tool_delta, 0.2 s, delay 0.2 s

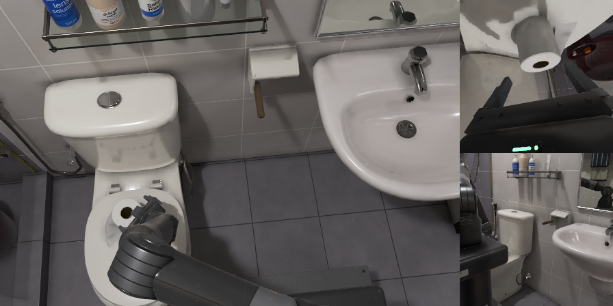R -310 1372 366, -54 75 39, -59 0 -81, 110. Camera 1511, -1 92 38, 100 1 0

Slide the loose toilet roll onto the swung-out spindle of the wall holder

R508510556500501500500
